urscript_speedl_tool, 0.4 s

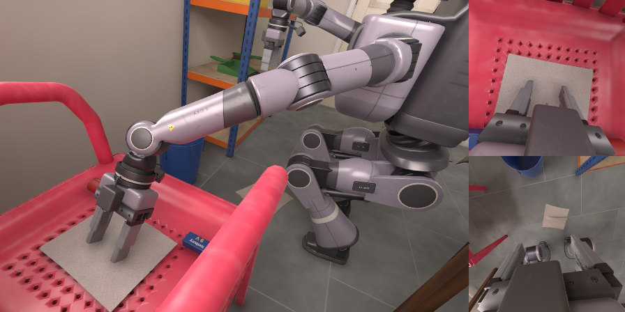R 161 175 929, 0 100 0, 43 0 90, 94. L -173 398 267, -26 85 -45, -87 0 49, 55. Camera 842, 8 54 84, 99 -15 0

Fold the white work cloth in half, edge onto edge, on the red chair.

speedl(in_tool([0.000, 0.000, 0.000, 0.00, 0.00, 0.00]), a=5) # right
rq_move(0) # right
speedl(in_tool([-0.026, 0.002, -0.014, 0.01, -0.11, 0.00]), a=5) # left
rq_move(106) # left
